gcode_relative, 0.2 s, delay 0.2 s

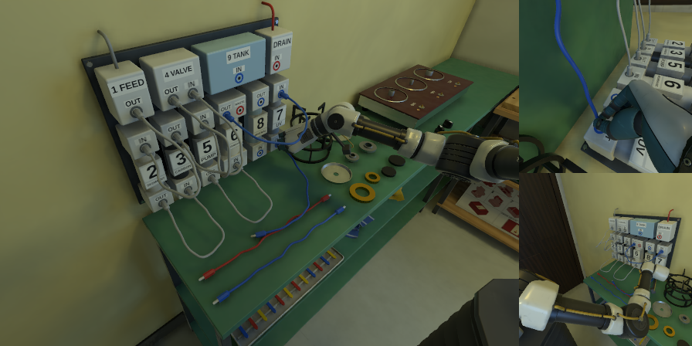R 534 -604 903, 55 -54 -64, 58 80 -17, 0, tips 21 39 125, 16 52 126, 7 44 72, -10 40 64, -22 39 58. Base. Camera 436 169 1481, 17 -72 -67, -97 -24 1

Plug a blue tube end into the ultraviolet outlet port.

G91 G1 X0.2 Y0.3 Z-0.1
